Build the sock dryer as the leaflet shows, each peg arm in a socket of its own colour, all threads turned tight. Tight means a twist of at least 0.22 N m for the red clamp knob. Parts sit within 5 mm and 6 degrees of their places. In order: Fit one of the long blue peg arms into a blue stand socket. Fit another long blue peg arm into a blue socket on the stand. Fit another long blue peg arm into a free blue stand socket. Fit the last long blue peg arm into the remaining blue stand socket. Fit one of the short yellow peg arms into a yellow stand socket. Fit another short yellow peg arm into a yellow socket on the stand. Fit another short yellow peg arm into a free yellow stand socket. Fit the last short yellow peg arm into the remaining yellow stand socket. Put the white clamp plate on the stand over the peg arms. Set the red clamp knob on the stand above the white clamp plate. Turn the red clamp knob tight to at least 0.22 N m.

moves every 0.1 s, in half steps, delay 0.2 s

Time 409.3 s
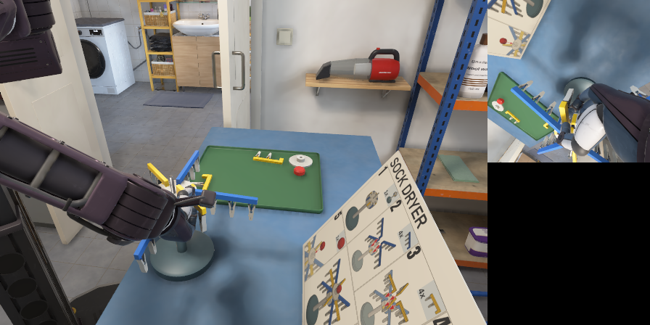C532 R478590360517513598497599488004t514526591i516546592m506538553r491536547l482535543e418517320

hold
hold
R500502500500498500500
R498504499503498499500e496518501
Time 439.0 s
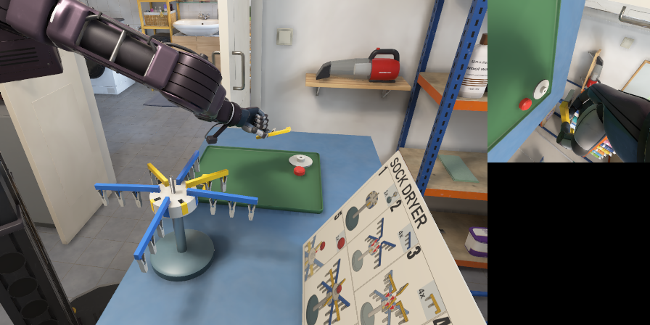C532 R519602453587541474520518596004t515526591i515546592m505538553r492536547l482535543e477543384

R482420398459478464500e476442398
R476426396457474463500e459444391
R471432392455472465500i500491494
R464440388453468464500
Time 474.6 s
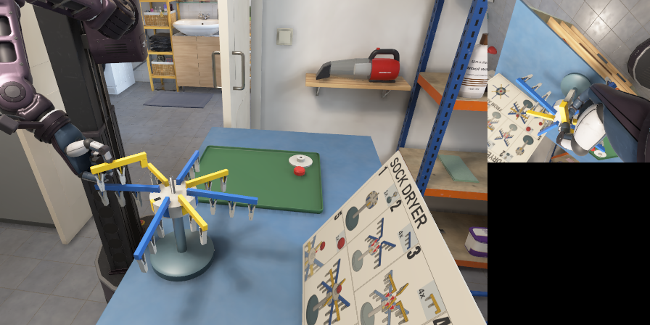C532 R443578370598509481490600500004t515526591i516546592m506538554r491536548l482534544e389501427

R513542485t500505498i502492496m500500499l500501499
R506532495t500506497i502492495
R502522501t500503498i501494496
R501510503i499496497
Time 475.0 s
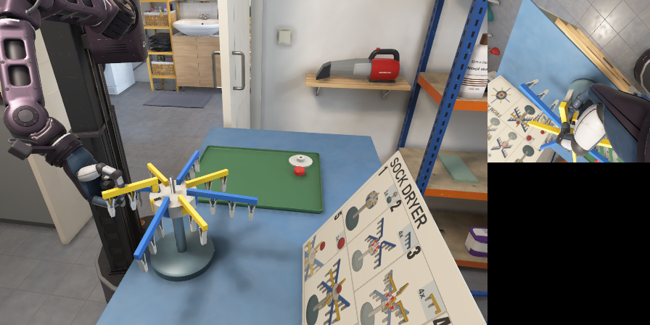C532 R448587364598510482489599497004t515526591i517546592m506538554r491536548l482535544e396510422

Rt500502499m500500501l500499501
R501498503499500502500r500500501
hold
hold
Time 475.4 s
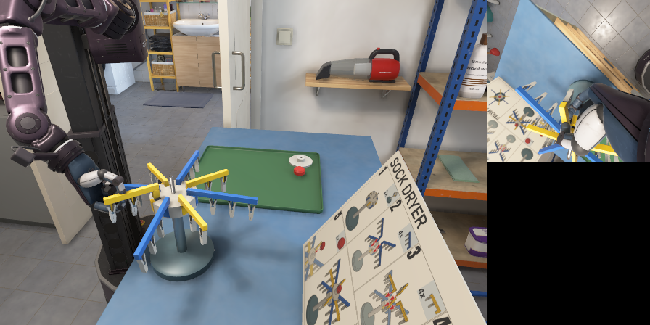C532 R448589364598510481489599497004t514526591i516546592m506538553r491536548l482535543e396513421

R503502503503502499500
R503506503506504495500
R503508503
R501508503
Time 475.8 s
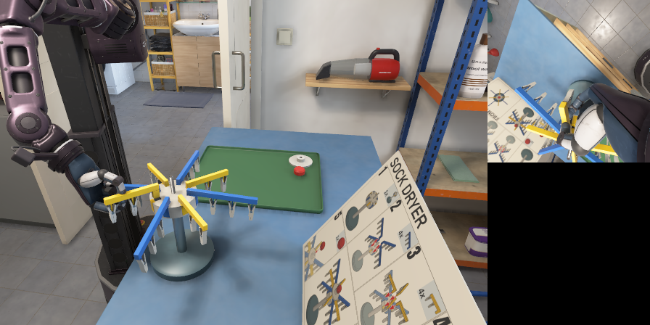C532 R448589364598511481489599498004t514526591i516546592m506538554r491536549l482534544e397513421

R501510503e499514497
R501510503
R501510503
R501508503
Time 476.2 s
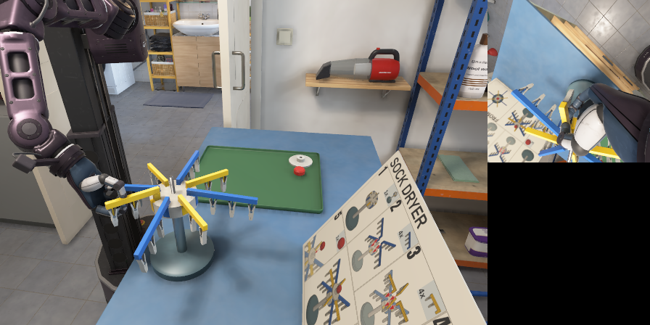C532 R448591364598510480490600500004t514526591i516546592m506538554r491536549l482534544e397515421

R503504503
hold
hold
hold
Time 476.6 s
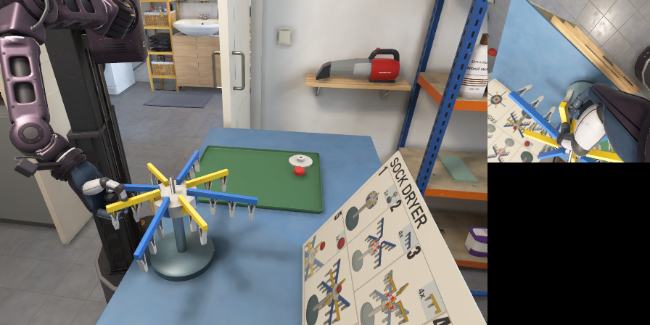C532 R448593364597510480490600500004t514526591i516546592m506538554r491536549l482534544e397516420

R501502503
R501506503503500499500
R501508503
R501510503501500498500
R501508504501500498500
R501506504
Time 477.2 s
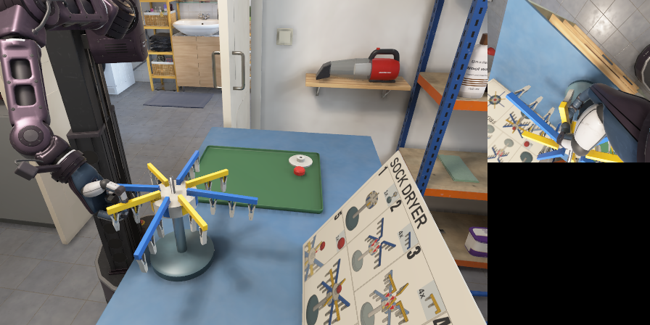C532 R448594364598509480491600501004t514526591i516546592m506538554r491536549l482534544e397518420

R501502503
R501502503i501496498
Rt500501500i500499500
Rt500499500i500501500
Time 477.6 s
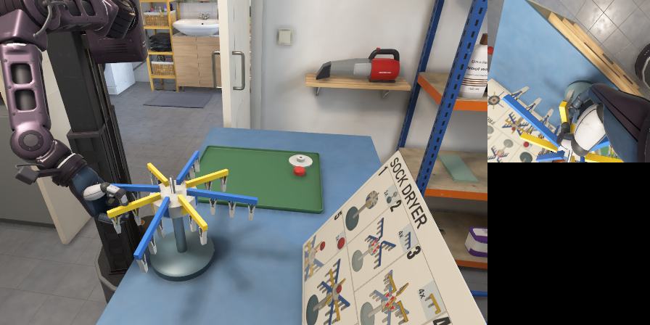C532 R448596364598508480492600501004t515526591i516546592m506538554r491536549l482534544e398519420

Rt500496500i500503500
Rt499494500i499505499
Rt499493500i498511499m500499504r500498502l501499502
Rt500498500i499508500m500499506r500499504l501498503
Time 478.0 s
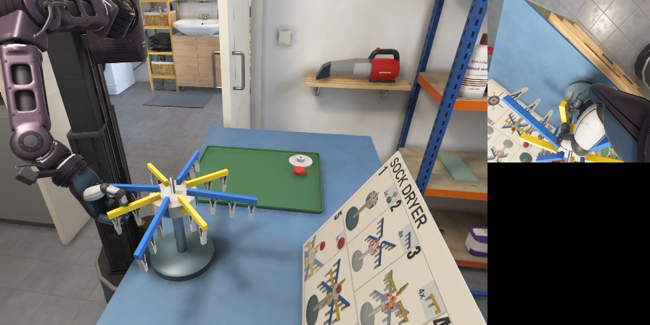C532 R448596364598508480492600501006t515524591i516548592m506538554r491536549l482534544e398519420

Rt500502500i499505500m500499506r500500503
Rm499500504r500500503l500499502
Rm499500503
Rl500500501
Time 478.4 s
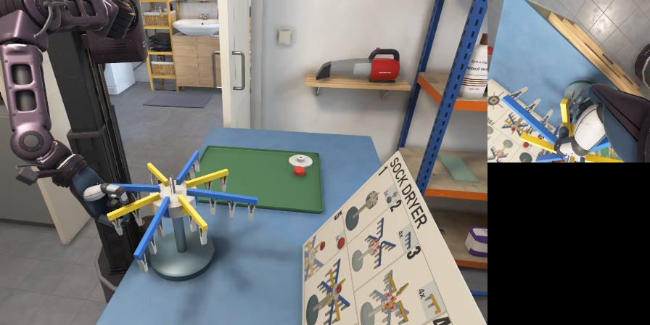C532 R448596364598508480492600501015t514520591i514557592m506537559r491535552l482533547e398519420

Rm500500501r500500502l501500501
Rl501500501
Rl500500501
R497498503l500500501
R490498505r500499501
R481490507t499493500i499507500
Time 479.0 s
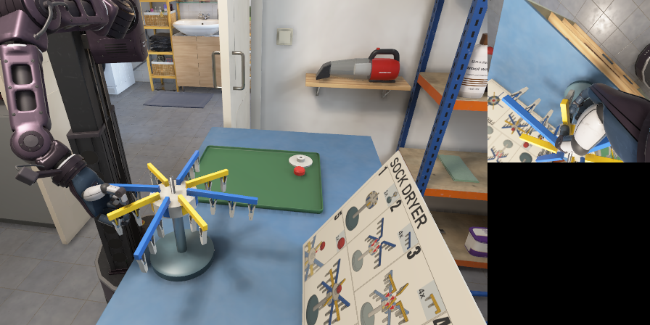C532 R448596364598508480492600501013t514522591i514557592m505536562r492534555l482532549e398519420

R472474510l500501501
R467450511
R474426511
R485422508e479446519
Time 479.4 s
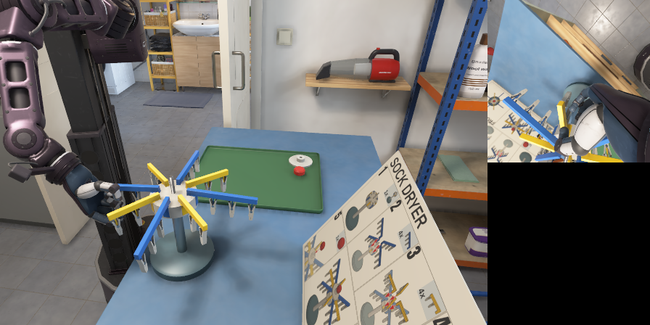C532 R444594365598508480492600501020t513517591i514562592m505537562r492534556l482532550e395517420

R496438505e489460515
R501462503
hold
R502494501
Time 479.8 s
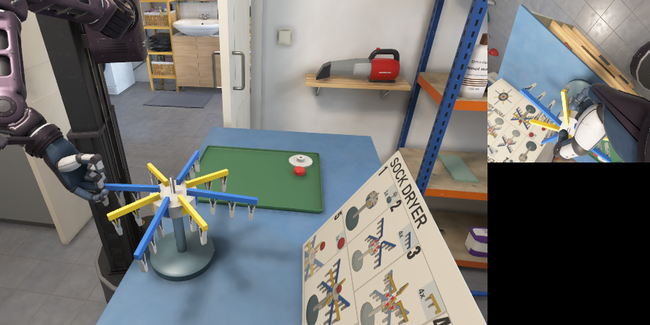C532 R440580366598509480492600501023t513515591i513564592m505537562r492533556l482533550e391506424

R501498503
hold
hold
Rt501498503i500503504m500500504
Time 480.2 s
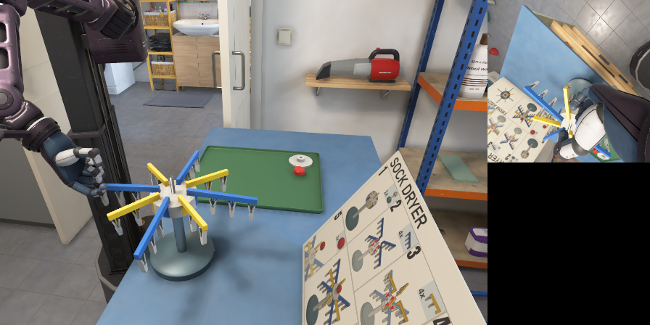C532 R440578365598508480492600501023t513515591i513564592m505537562r492533556l482533550e391505425

Rt501492510i501511511m499504519
Rt501483513i503519512m499524537
Rt501479510i504519508m500544538
Rt500483503m501545524
Rt499491500i502505500
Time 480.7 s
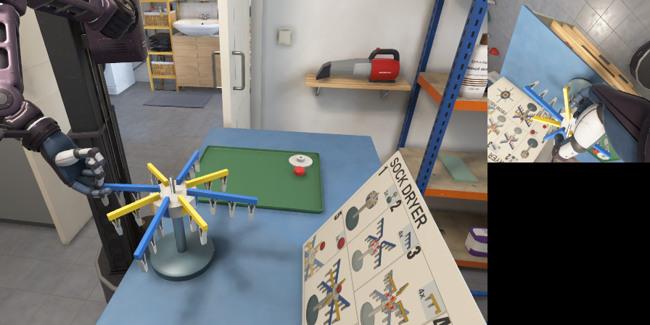C532 R440578366598508480492600501038t514507600i514576602m504540581r492533556l482533550e391505425

Rt498495499i503502500m501516500
hold
hold
R513492506502502494500t500505501i501495501m500494500
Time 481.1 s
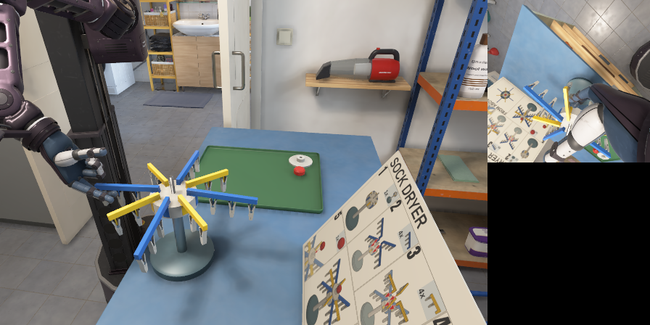C532 R440578366598508480492600501081t513490604i518588605m505585606r492533556l482533550e391505425

R527484513506502487500t500511501i500488500m500488500
R554468523510506476500t500515501m500488500
R578458531515508465500t500513500m500488500
R599450539523512455500t500511500i501492499m500488500
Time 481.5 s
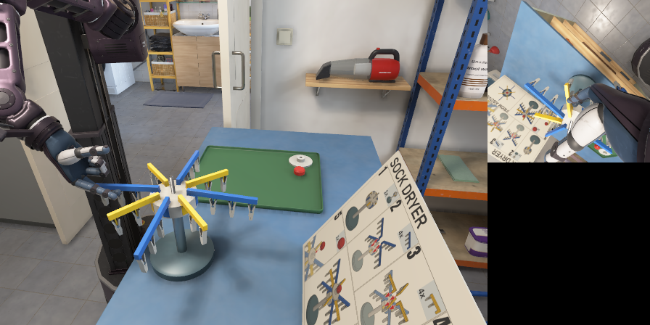C532 R442577366598505479496600503076t513494604i520582607m505583605r492533556l482533550e391504425

R609448547528512450500t500511500i501489500m500488500e478526497
R615450553534516446500t500506500i500495500m500499500r500500499l500500499
R618454558539520443500t500504500i500496500m500496500r500501500l501500500
R618462564546522441500
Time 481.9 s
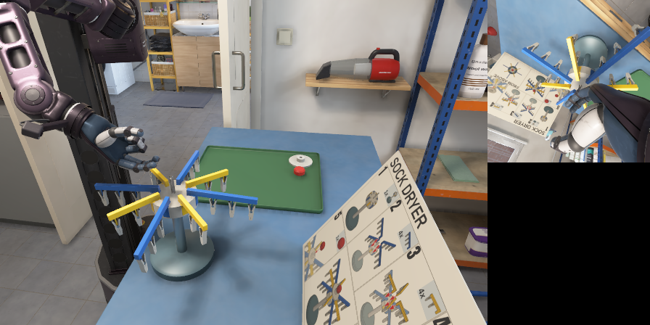C532 R460567373594481471524596517047t513509605i520570605m505568605r492533556l482533550e387506425

R619468569552524443500t500507499i500495500m500493499r500500499l500500499
R612480571554524448500t500502500i500499500m500499500r500499500l500499500
R606488571557524453500t500508499i499496500m500497499r500500499l500500499
R602502574562526457500t500498500i500500501m500502500r500500501l500500501
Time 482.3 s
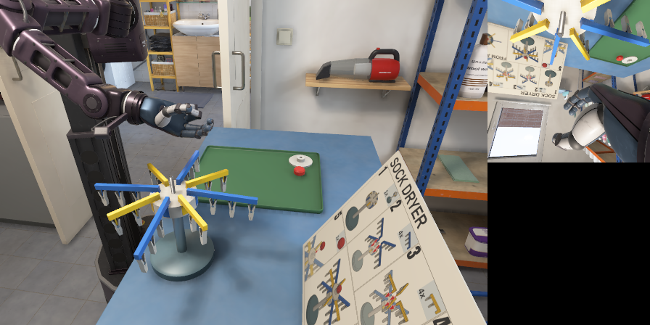C532 R482558384575459448562569536038t513514604i520565605m505564605r492534555l482533550e384522423

R602516576571530460500i500499500m500501500
R598532581578532464500i500501500
R591544583579532470500
R582554585577530476500
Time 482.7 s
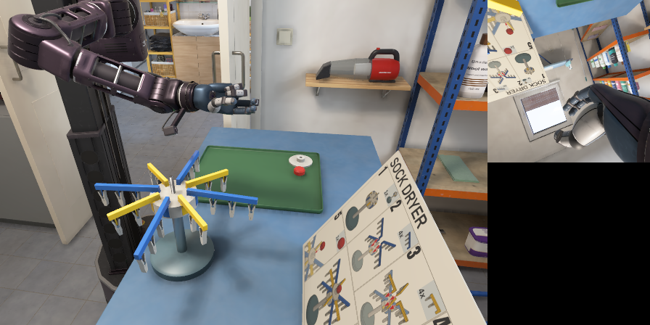C532 R502558397551468420586528544035t513517604i520564606m505564605r492534555l482533550e401533418

R575560587577528480500
R569566589576524486500
R564572591576522491500
R559574592573520496500
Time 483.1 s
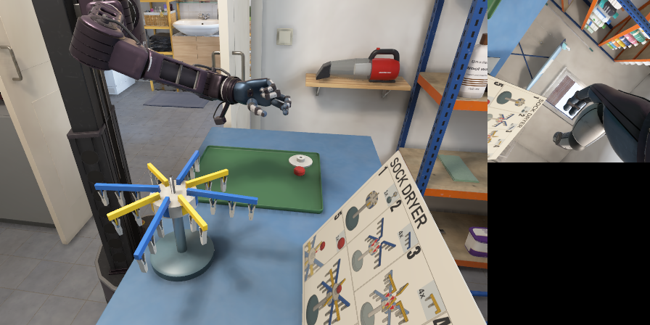C532 R518570413530510405595491529037t513515604i520564605m505564605r492534556l482533550e431533420

R553574590570518499500
R550574589567514500500
R543572589565512501500e558514541
R541572590563508505500e554514542
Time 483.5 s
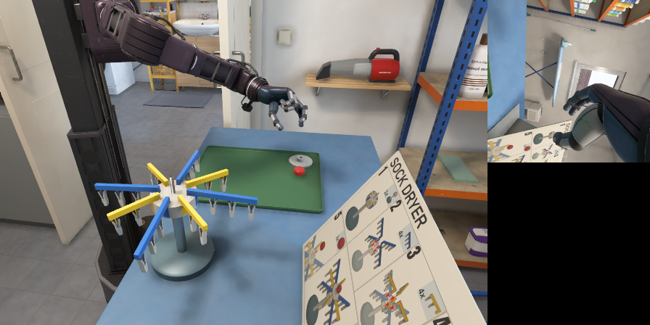C532 R530586431518554418597478507037t513515604i520564605m505564605r492534556l482533550e451534430

R540572594565506508500
R536574597564506510500
R534574597562504509500
R530570591558502510500
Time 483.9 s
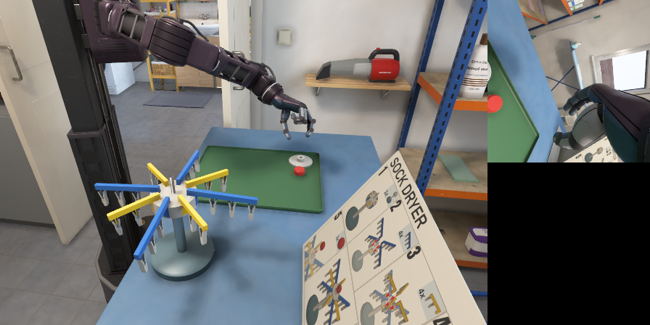C532 R539602450511585448598482491037t513515604i520564605m505564605r492534556l482533550e462538438

R526566584554502509500
R520552569544500507500
R513534546528500505500
R507518525514498502500
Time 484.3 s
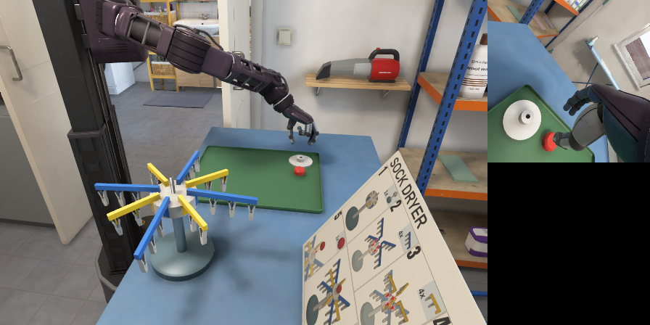C532 R545617470502599486598495483037t513515604i520564605m505564605r492534556l482533550e469545447

R501508511506500500500e503500505
hold
hold
hold
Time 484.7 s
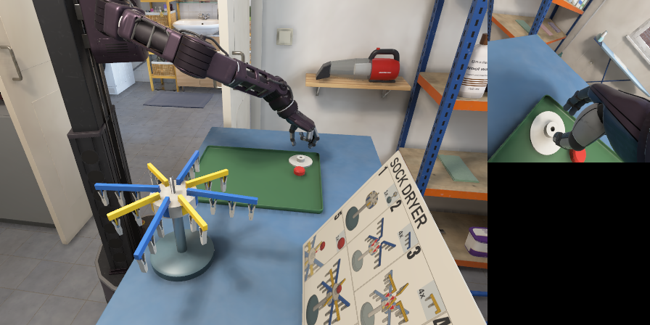C532 R547623477500600500599500483037t513515604i520564605m505564605r492534556l482533550e471548451

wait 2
R496498501
R494498500
hold
R496498501
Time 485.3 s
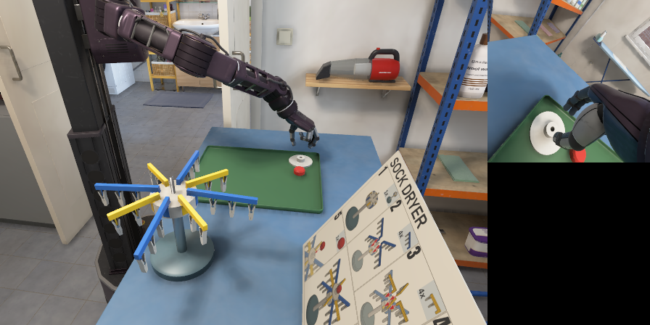C532 R547623477500600500598500483037t513515604i520564605m505564605r492534556l482533550e471547451

R497498501
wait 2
R497506501
R498518499
R499534497
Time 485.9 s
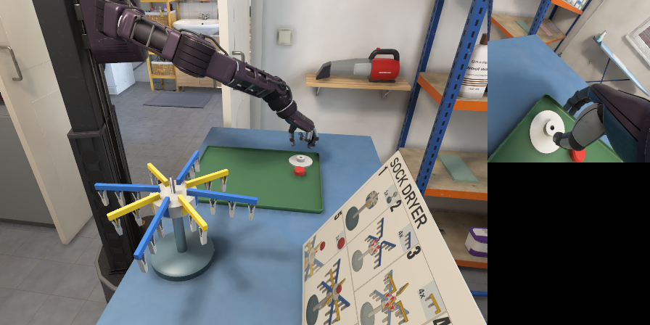C532 R546622477500600500598500483037t513515604i520564605m505564605r492534556l482533550e471547450

R501542496
R501542498
R500536500
R497526501
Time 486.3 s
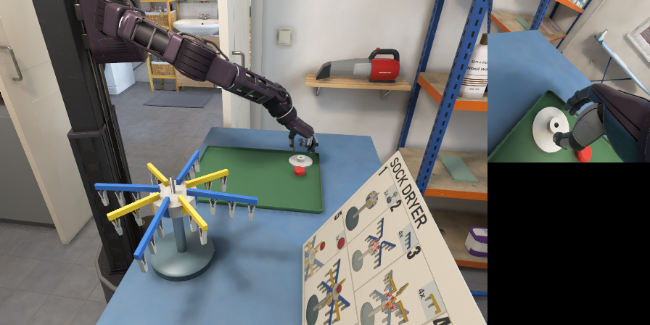C532 R547629476500600500598500483037t513515604i520564605m505564605r492534556l482533550e471551452

R497516501
R497508501
hold
hold
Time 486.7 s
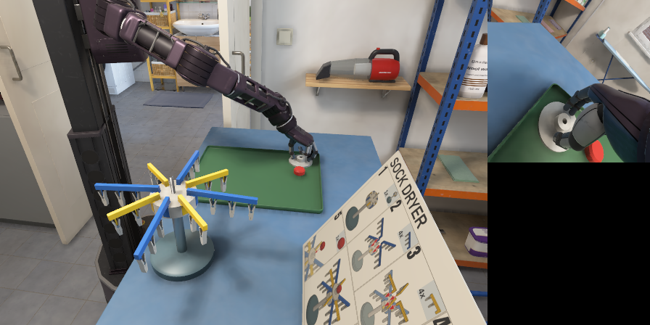C532 R547635476500600500598500483037t513515604i520564605m505564605r492534556l482533550e472555455

Rt500505500i500495500m500495500
hold
hold
Rt500504500i500495500m500495500
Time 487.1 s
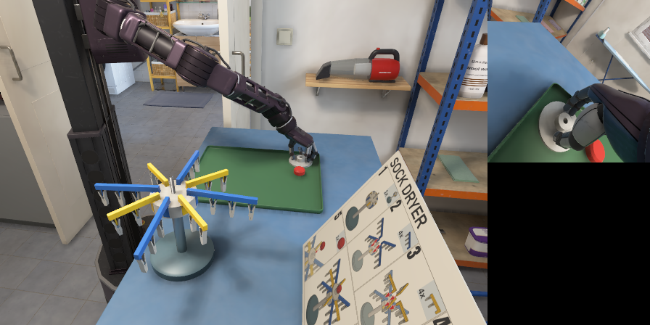C532 R547635476500600500598500483033t513517604i520563605m505562605r492534556l482533550e472555455

Rt500499500i500495500m500495500
Ri500495500
Ri500494500m500495500
Rt500499500i500494500m500495500
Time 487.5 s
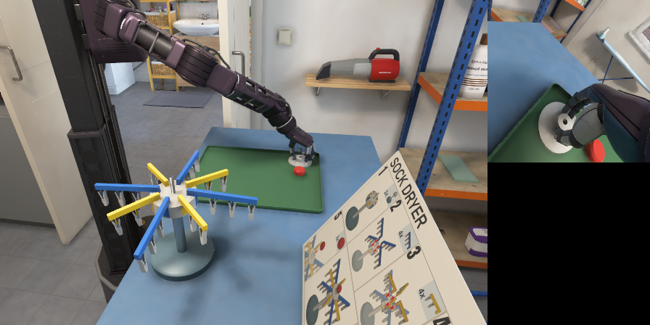C532 R547635476500600500598500483026t513518604i520558606m505556605r492534556l482533550e472555455

Ri500494500m500495500
Ri500494500m500495500
Ri500494500m500501500
R497500501t500504499i500498499m500499499
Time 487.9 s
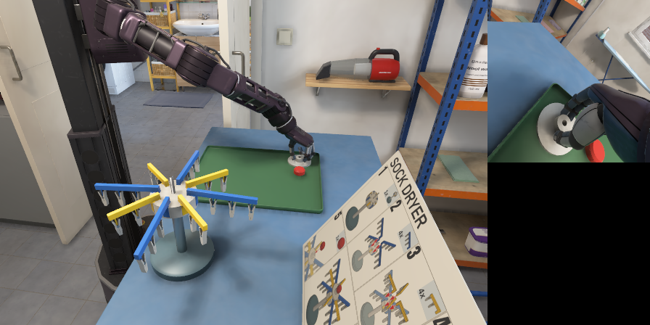C532 R547635476500600500598500483023t513516604i520551606m505551605r492534556l482533550e472555455

Rt500510499i500498499m500498499r500500499l500500499
Rt501515498i499496498m500495498r500500497l501500498
Rt501511499i499496499m500496499
Rt501510498i499495498m499496498l501500498
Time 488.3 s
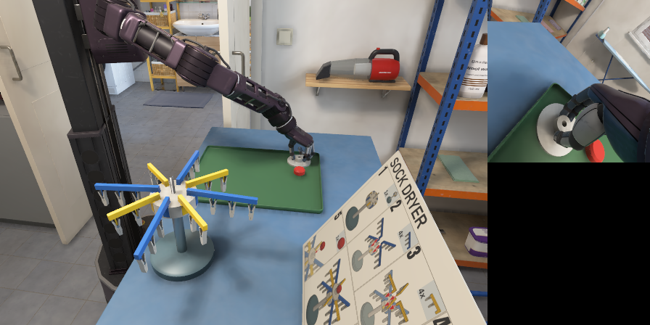C532 R547635476500600500598500483021t512517604i520550606m505550605r492534555l482533550e472555455

Rt501511498i499494498m499495498r500500498l500500498
Rt501512497m499494497r500500498
Rm500495498r500500498l500500498
Rr500500498
R499496502r500500498l500501498
R499490502
R496472499r500500498l500501498
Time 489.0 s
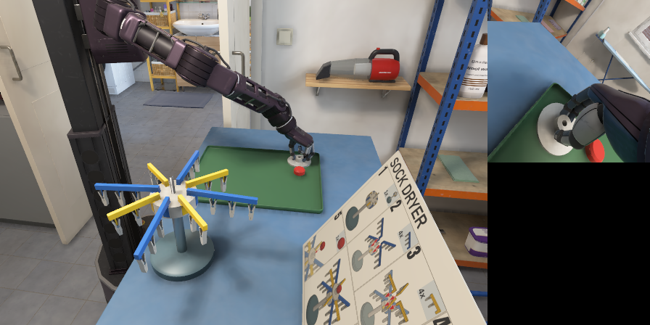C532 R547635476500600500598500483019t513518604i520550606m505549605r492533551l482533546e472555455

R490446491e493462470
R479426474
R463414453i498493498r500501499l500501499
R444416432
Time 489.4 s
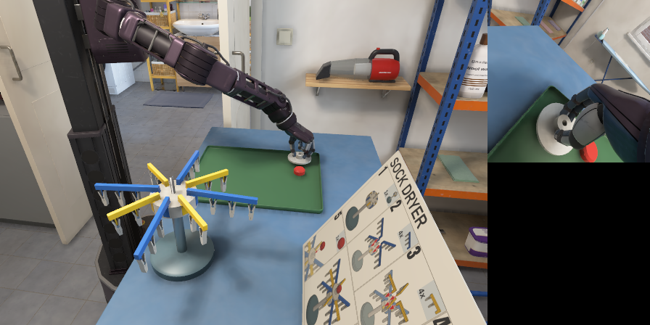C532 R546630475500600500598500483019t513518604i520550606m505550605r492533549l482534544e471551452

R432422416
R427428406
R424432403t502512498i499493497r499501499
R424434403
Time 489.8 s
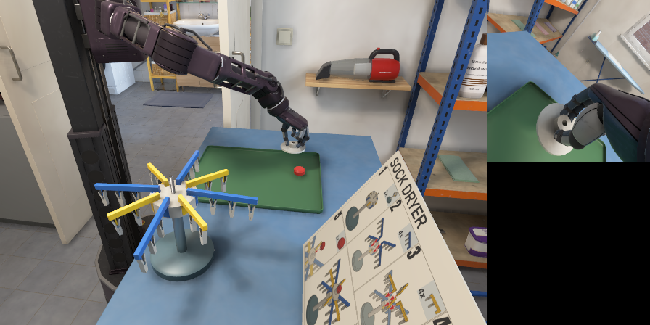C532 R537614462500600500598500483019t513518604i520550606m505550605r492534548l482535543e460541437

R424438403
R422438400
R421440398
R419442397
